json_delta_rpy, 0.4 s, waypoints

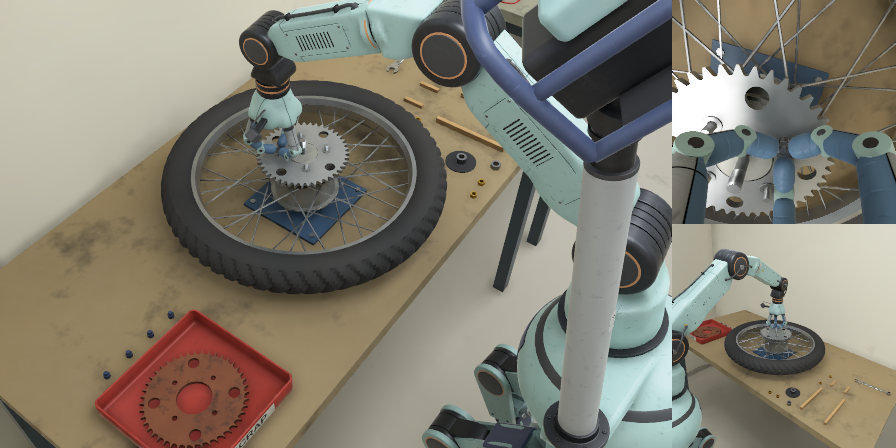R 581 88 139, 0 -1 -100, 98 -18 1, 11, tips 0 -14 132, 11 7 132, -12 7 132. Base. Camera -168 777 1083, 44 -49 -75, -76 -66 -1

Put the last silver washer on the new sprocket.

{"arm": {"position": {"x": 0.9, "y": 0.6, "z": -6.2}, "grip": 0.00, "thumb": {"thumb_x": 0.0, "thumb_y": 2.3, "thumb_z": -1.4}, "index": {"index_x": -3.8, "index_y": -2.0, "index_z": -2.4}, "middle": {"middle_x": 3.7, "middle_y": -2.0, "middle_z": -2.3}}, "base": {"forward": 0.1, "left": 0.1, "turn_left": 0.0}}
